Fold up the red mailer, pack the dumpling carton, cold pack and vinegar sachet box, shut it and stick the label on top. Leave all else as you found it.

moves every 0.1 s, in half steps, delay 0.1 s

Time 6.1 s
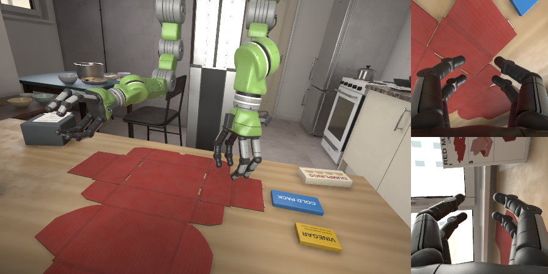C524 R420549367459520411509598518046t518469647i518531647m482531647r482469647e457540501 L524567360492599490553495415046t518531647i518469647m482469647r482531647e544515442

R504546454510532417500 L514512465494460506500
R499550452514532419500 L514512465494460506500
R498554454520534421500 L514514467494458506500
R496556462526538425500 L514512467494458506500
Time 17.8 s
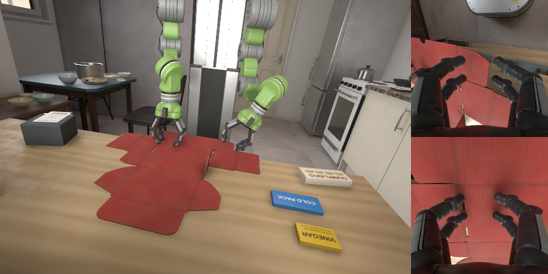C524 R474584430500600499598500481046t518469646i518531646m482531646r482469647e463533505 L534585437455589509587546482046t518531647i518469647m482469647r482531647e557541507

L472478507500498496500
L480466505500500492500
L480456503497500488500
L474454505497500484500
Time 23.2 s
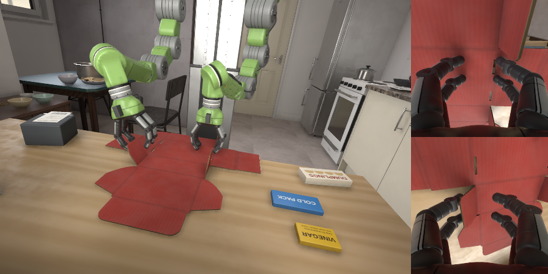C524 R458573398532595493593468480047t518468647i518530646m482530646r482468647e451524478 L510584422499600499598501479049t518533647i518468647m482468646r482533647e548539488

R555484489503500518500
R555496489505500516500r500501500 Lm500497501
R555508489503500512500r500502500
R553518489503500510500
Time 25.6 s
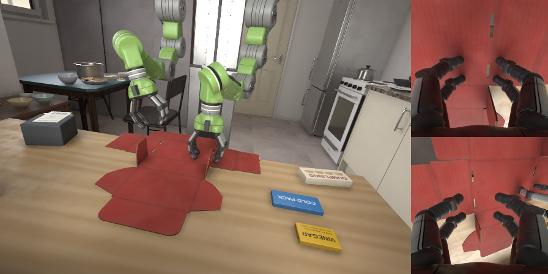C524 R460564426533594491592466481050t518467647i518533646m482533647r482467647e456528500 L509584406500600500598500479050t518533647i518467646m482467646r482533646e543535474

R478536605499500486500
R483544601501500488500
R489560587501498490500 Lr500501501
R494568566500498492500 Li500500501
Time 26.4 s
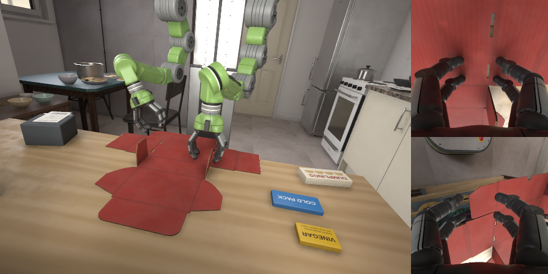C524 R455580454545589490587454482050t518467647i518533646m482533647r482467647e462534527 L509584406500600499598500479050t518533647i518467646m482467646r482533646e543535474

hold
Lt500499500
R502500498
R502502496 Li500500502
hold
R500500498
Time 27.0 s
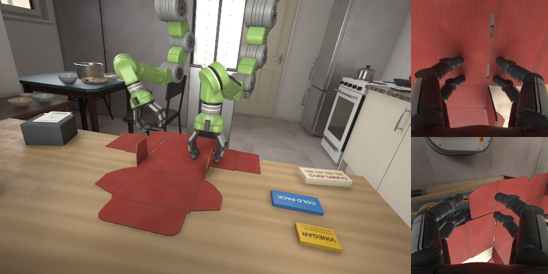C524 R455580453544589491587455482050t518467647i518533646m482533647r482467647e462534527 L509584406500600499598500479050t518533647i518467646m482467646r482533646e543535474

hold
hold
R506518494500498500500t500502500i500498500m500497500r500503500 Lt500499499
R513534487t500508498i500490498m500489498r500511498 Li500499501
R527528487500498500500t500503499i500497499m500496499r500504499 Lm500498501r500502501
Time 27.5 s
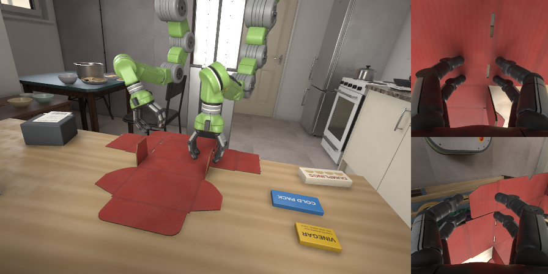C524 R455581453544589491587455482049t518467647i518533646m482533647r482467647e462535526 L509584406499600499598501479049t518533647i518467647m482468647r482533646e543535474

R537508488t500499500i500501500m500501500r500499500 Lt500501501
R538488492500500502500i500504501m500505501r500496501 Lt500501501
R532476494500500504500
R524464495500500508500i500501501 Lm500497501r500501501
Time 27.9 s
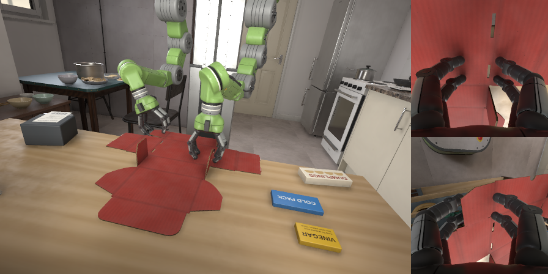C524 R461584451544589491588455483046t518468646i518530646m482529646r482469646e462536527 L509584406499600499598500479049t518533647i518468646m482468647r482534647e543535474

R520458495503500512500r500501500
R526456493503500516500t500502500r500501500 Li500498502m500496501
R534460492503500518500t500503500 Li500497502
R544466492505500518500 Lm500496501
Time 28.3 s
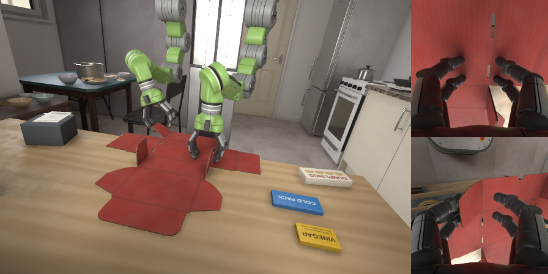C524 R465576450536593492591463482047t518468647i518531647m482531647r482469647e461535527 L509584406499600499598500479049t518533647i518468646m482468647r482533647e543535474

R552474489505500518500 Li500497501m500496500
R555486489505500516500
R557498487503500516500 Lm500496500
R555508487503500512500
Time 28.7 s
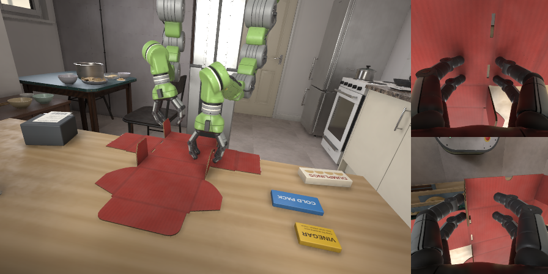C524 R475571448524597495595476481046t518469647i518531647m482531647r482468647e460533524 L509584406499600499598501479049t518533647i518467646m482467647r482533647e543535474

R553518489503500510500 Lm500497500
R546528492
R538532492 Li500497501
R526532495 Lt500501500i500497502
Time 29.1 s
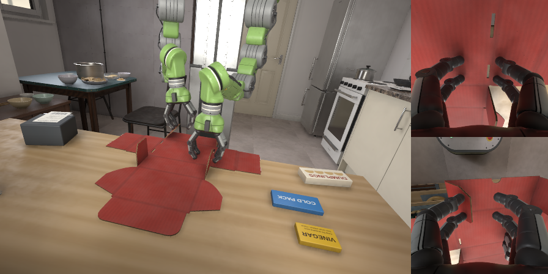C524 R485574446516599497597484481046t518469647i518531647m482531647r482468647e461535520 L509584406500600499598500479049t518533647i518467646m482465646r482533647e543535474

R518530497t500499500 Lm500499501
R512526497t500499500 Li500496502m500500501
R506518498
R502510500 Lm500501500
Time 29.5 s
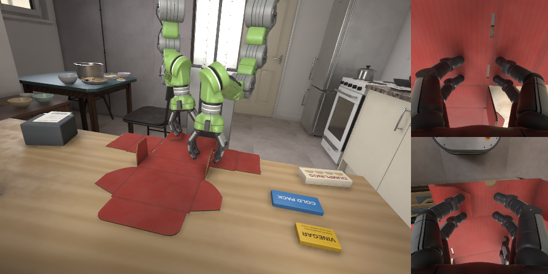C524 R489580445516599497597483481046t518469647i518531647m482531647r482469647e461537520 L509584406499600499598500479050t518533647i518468646m482465647r482533647e543535474

R502502500
R504474500r500501501
R506442498 Lm500502500
R496422498500500498500 Lt500499500
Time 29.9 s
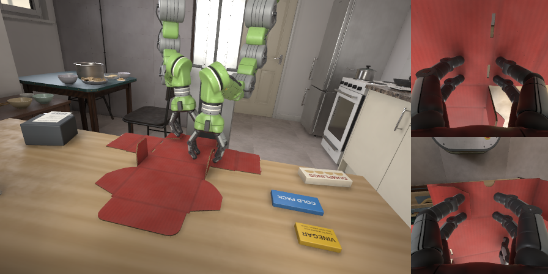C524 R490579445516599496597483481046t518469647i518531647m482531647r482469646e461537519 L509584406499600499598501479050t518533647i518468647m482465647r482533647e543535474

R480422497500500496500
R442446499500500492500 Li500495502m500503500
R408472501499498488500
R390490502499500486500r500499500 Lm500503500
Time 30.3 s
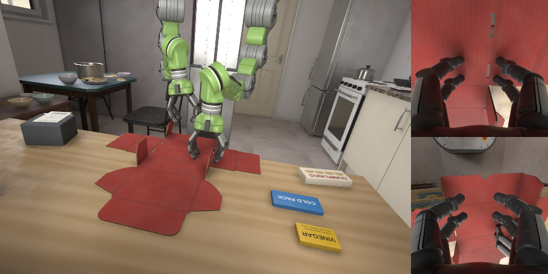C524 R485565445520598495596480481046t518469647i518531647m482531647r482470647e461531518 L509584406499600499598501479049t518533647i518467647m482465647r482533647e543535474

R386496502497500486500 Lm500503500
R384504502497500488500
R386510504497500490500
R388516504497500490500e485480483 Le502508506
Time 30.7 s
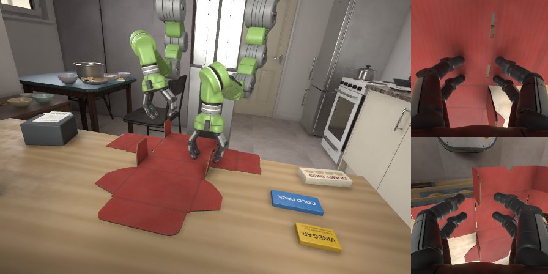C524 R463564445530595494593469482046t518469647i518531647m482531647r482469647e460529520 L509584406499600499598501479049t518533647i518468647m482467647r482533647e543535474

R388522506497500490500 Li500494502
R388528506497500490500 Li500494501m500503499r500501500
R394538506500500492500 Lt500500499
R418560504500500494500 Lt500501500
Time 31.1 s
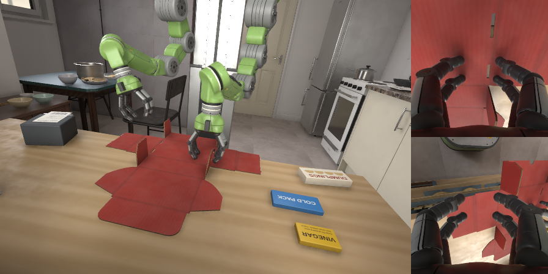C524 R440568447538592492590461482046t518469647i518531647m482531647r482469647e455526515 L509584406499600499598501479049t518533647i518467647m482468647r482533647e543535474

R446578503 Li500494502m500499500
R476558501498500500500 Lm500498500r500501501
R492524500 Lm500497501
hold
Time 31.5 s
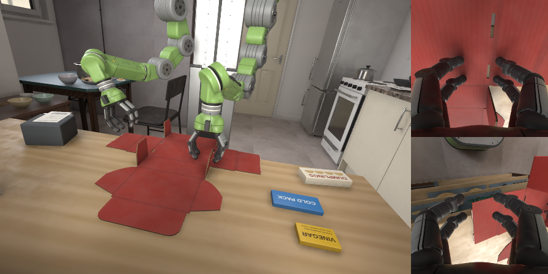C524 R428580447542590492589457483046t518469647i518531647m482531647r482469647e450529511 L509584406500600499598500479049t518533646i518467646m482469646r482533646e543535474

Lm500497501
R502504500 Lr500501502
R510518497
R520532495 Lm500497501
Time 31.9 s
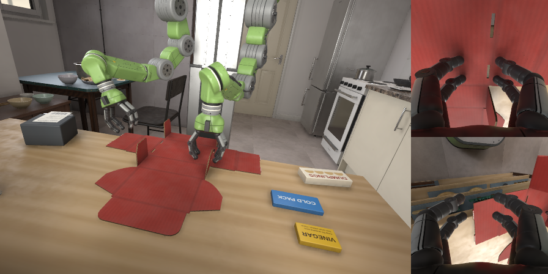C524 R428580447541591491589458483046t518469647i518531647m482531647r482469647e451530512 L509584406499600499598500479049t518533646i518467646m482468646r482533646e543535474

R534526494 Li500494502
R542506492500502502500 Lr500502501
R542478492503502512500 Lm500497501
R536454492505500522500
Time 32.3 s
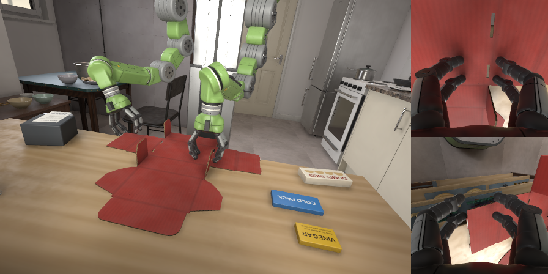C524 R434585446541591492589458483046t518469647i518531647m482531647r482469647e453532514 L509584406500600499598500479050t518533647i518467646m482468647r482532647e543535474

R532436494506500530500r500501500
R532430492508500536500 Lr500503501
R536432492508500538500 Lm500496501
R538442490508500536500r500502499
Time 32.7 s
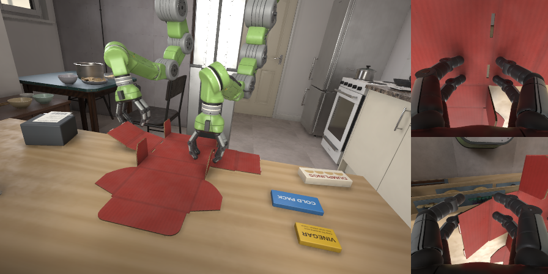C524 R440573445522597495596478481046t518469647i518531647m482531647r482468647e457529516 L509584406500600499598500479050t518533647i518467646m482468647r482533647e543535474

R532480492507500528500
R522522495505500520500
R518548495505500516500 Li500493502
R520552495503498518500r500503500 Lm500496500
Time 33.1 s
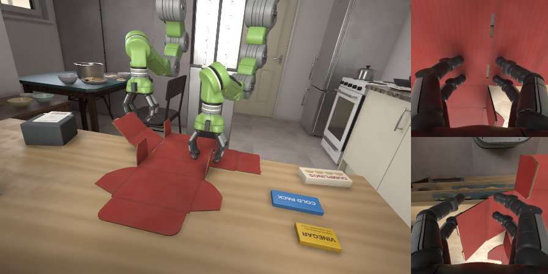C524 R446569444501600500598499480046t518469647i518531647m482531647r482468646e459527517 L509584406499600499598500479050t518533647i518467646m482468647r482532647e543535474

R522546495503498520500
R522540497505500522500 Lm500495500
R528530495505500526500 Lr500503501
R532522492505500528500r500504500
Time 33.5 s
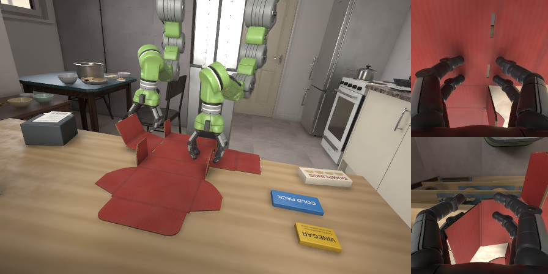C524 R449578443487599502597513480046t518469647i518531647m482531647r482468646e460531517 L509584406499600499598500479050t518533647i518467646m482465647r482533647e543535474

R534512494505500526500 Lm500500501
R530506494505500524500 Li500493503
R520502497r500506500 Lm500501501
R506502500r500508500 Lm500502500r500503501
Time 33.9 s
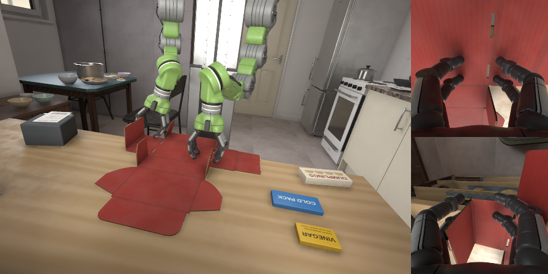C524 R454580442468595506593532481046t518469647i518531647m482531647r482465647e462531513 L509584406499600499598500479050t518533647i518468647m482464647r482533647e543535474

R486502503499498484500r500509499 Li500492502
R472502505496498470500r500510499e487502523 Lm500502500
R466496508494500462500r500510499e487500525 Li500491502m500502500
R470488506492500460500r500508499e489500521
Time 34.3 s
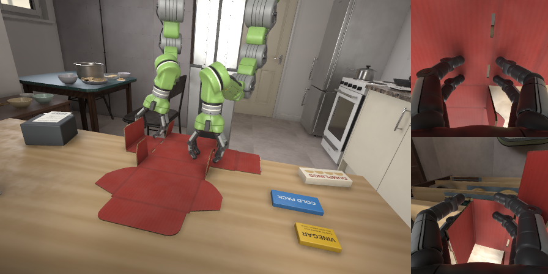C524 R452580442476597505595525481046t518469647i518531647m482531647r482468647e461531515 L509584406499600499598501479050t518533647i518468647m482465647r482533647e543535474

R484474503492500462500e493496510
R498458500494500466500r500502499e494486502 Le502506508
R516446495495500476500e496478494 Lm500502500e502508508
R530440492497500486500r500499500 Li500491501m500502499
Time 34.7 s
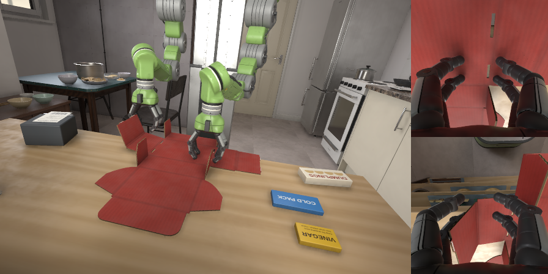C524 R449575443502600499598498481046t518469647i518531647m482531647r482474646e460530517 L509584406499600499598501479050t518533647i518468647m482466647r482533647e543535474

R550440489500500500500r500498500
R565444487503500510500
R581456484505500520500r500499500 Lm500499500
R589470481507500526500 Li500491502
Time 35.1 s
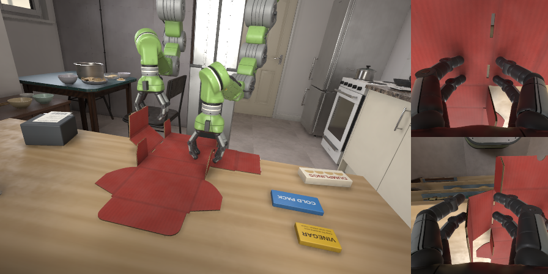C524 R459563441504600498598495481046t518469647i518531647m482531647r482470647e460525515 L509584406500600499598500479050t518533647i518467646m482468646r482533646e543535474

R591486481505500526500e526464463 Lt500499500r500504501e502508506
R583498484505500522500
R553502489503500514500
hold
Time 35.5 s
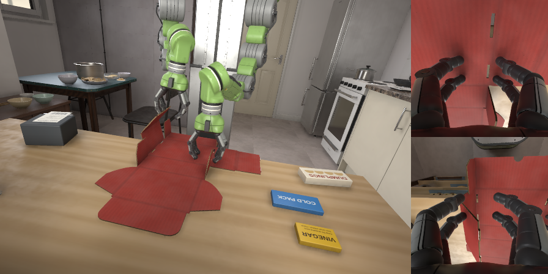C524 R476559438486599503597514480046t518469647i518531647m482531647r482468647e465518508 L509584406500600499598500479050t518533647i518467646m482467646r482533646e543536474

hold
R498500500r500503499
Lr500505501
hold
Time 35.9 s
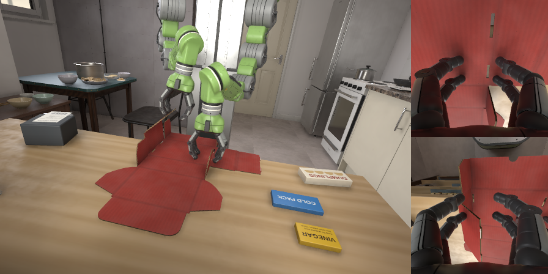C524 R478560437484599503597516481046t518469647i518531647m482531647r482469647e466517506 L509584406500600499598500479050t518533647i518467646m482467646r482532646e543536474

R484504503500500494500t500494500i500506500m500506500r500496500 Lt500502500i500489502m500497500r500508501
R456508508497500482500t500489500i500511500m500511500r500488500 Lt500503500i500488502m500497501
R445510525495500476500t500484500i500516500m500516500r500480500e473514550 Lm500497501r500509501e502508506
R455510548495500480500t500483500i500518500m500517500r500475499 Lt500503500
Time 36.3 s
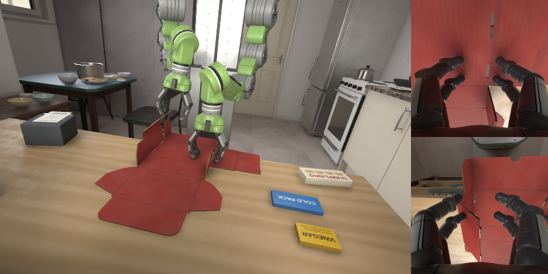C524 R475560438489599502597511480056t518464647i518536647m482536647r482465646e464519508 L509584406499600499598501479051t518534646i518467646m482466646r482533646e543536474

R481506565497492490500t500483500i500518500m500518500r500473498 Li500487502m500497500r500509501
R506502568496478500500t500487500i500514500m500514500r500477497 Lt500502500r500509501
R523500553494462508500r500495500 Lt500500501i500486502
R528498531493452512500r500505502 Lt500499500m500497501
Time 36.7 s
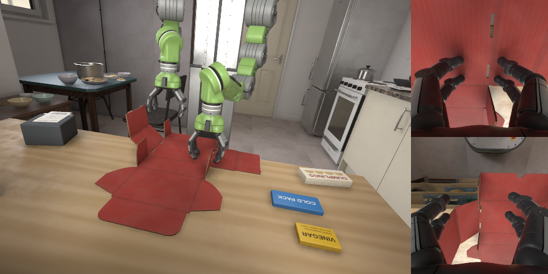C524 R470561450498600498599501487098t518442647i518557647m482557647r482434645e460521523 L509584406499600499598501479053t518536646i518467646m482465646r482535646e543536474

R527498513493446514500r500508502 Li500486502m500499501r500508502
R522498505493444514500r500505501 Li500486502m500501500
R522498501493446514500 Li500485502r500506501
R522498497493446512500 Lr500505501
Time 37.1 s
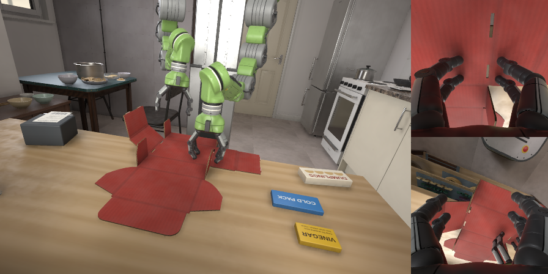C524 R475561454491599490597511523104t518440647i518560647m482560647r482438647e458521530 L509584405499600499598500479053t518535646i518466646m482464647r482537647e543536474

R522496495491444513500
R520496495491444513500e491512511 Li500485502
R520498495491446515500e490520509 Lr500504501
R520498495491446515500e494516502 Li500484501e502496508
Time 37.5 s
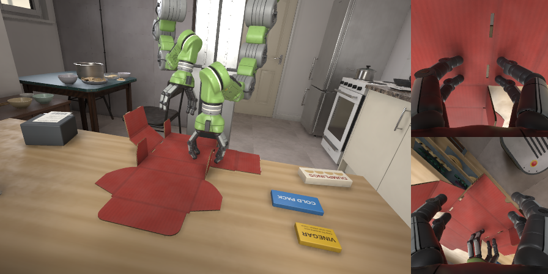C524 R479560453487597480579522557104t518440647i518560647m482560647r482439647e456522532 L509584405499600499598500479053t518535646i518466646m482464647r482537647e543536474

R520498495491444513500e489518511
R520498495491444513500e487514513 Lr500504501
R520508497491446515500e487522515 Lr500503501e502504506
R520510493489446515500e485520515 Li500486502
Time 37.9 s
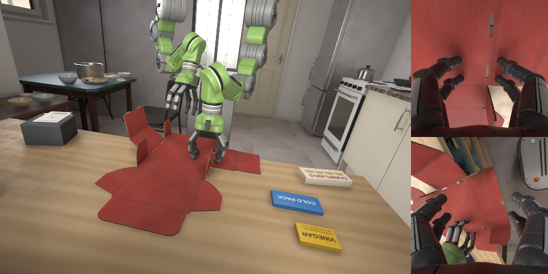C524 R483560452488594468548534581104t518440647i518560647m482560647r482439647e454525534 L509584405500600499598500479055t518535646i518464646m482464646r482537647e543536474

R516536493487456513500
R508572494486474509500
R502596492484488505500 Li500487502r500503501
R497606490484496503500 Lr500502501
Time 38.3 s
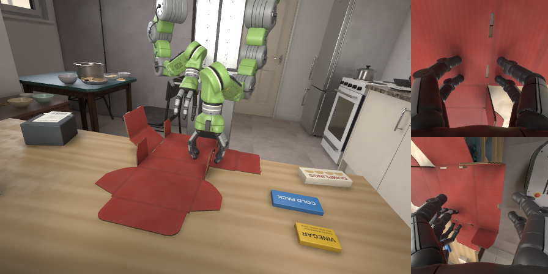C524 R487567450490590457519544588105t518440647i518560647m482560647r482439647e450530538 L510584405499600499598500479056t518535646i518463646m482464646r482536647e543536474

R495588476488500501500 Li500488502
R490556454
R489514450
R494480466504500498500 Li500488502
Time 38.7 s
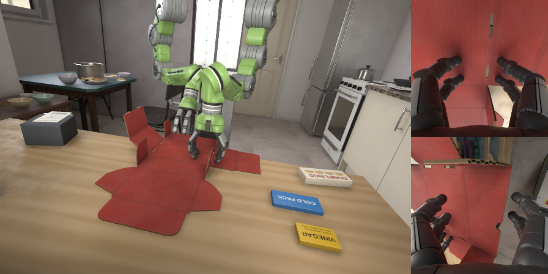C524 R486584445489586450516551584105t518440647i518560647m482560647r482439647e450535540 L509584405499600499598500479056t518535646i518463647m482464646r482537647e543536474

R497460482510500497500 Li500489502r500501501
R497452486514500495500i500499500
R497454482518502495500
R495456476524502497500i500497500m500498500 Li500490502
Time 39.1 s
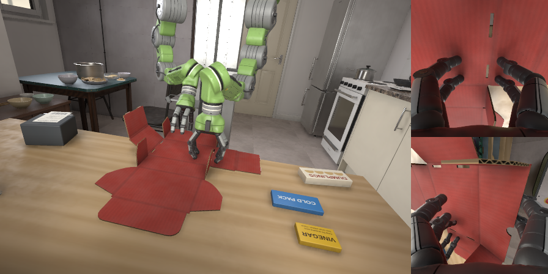C524 R485578440491589455517546587107t518440647i518563646m482562647r482439647e454535535 L509584405499600499598500479056t518535646i518463647m482464646r482536647e543536474

R494460468526502497500
R494466462526502495500i500497500m500497500 Lr500500501
R494474460526502495500i500497500
R492478456526500495500 Li500491502
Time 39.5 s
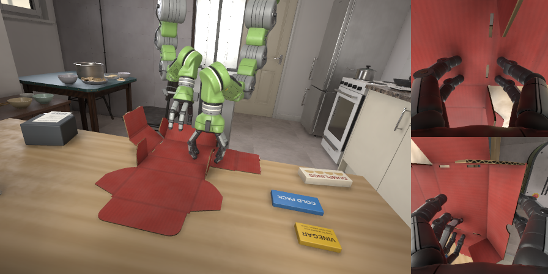C524 R484571435494595470518531593106t518440647i518562646m482562646r482439647e461532523 L509584405499600499598500480056t518535646i518463647m482464646r482536647e543536474

R492484454526500495500i500497501
R492490454524502495500m500497500 Lr500500501
R494506466522502495500i500496501 Li500492502
R497526484518500497500
